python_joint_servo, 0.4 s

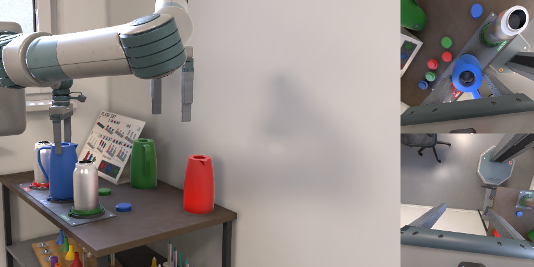R joints 108 76 -85 132 -71 104 -122, 397 -390 446, 0 0 -100, 0 100 0, 128. L joints 99 75 -121 136 75 -73 -157, 391 378 210, 0 0 -100, -63 -78 0, 95. Torso joints 815. Base. Camera -243 -1421 626, 57 80 -19, 82 -58 2
right.servo_j([1.883, 1.328, -1.476, 2.300, -1.245, 1.816, -2.128])
right.gripper.move(0.128)
left.servo_j([1.734, 1.309, -2.115, 2.365, 1.313, -1.269, -2.740])
left.gripper.move(0.095)
torso.move(0.815)
base.move(0.000, 0.000, 0.000)

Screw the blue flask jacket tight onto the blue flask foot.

left.servo_j([1.745, 1.313, -2.108, 2.369, 1.328, -1.282, -2.745])
left.gripper.move(0.124)
base.move(0.000, 0.000, -0.001)
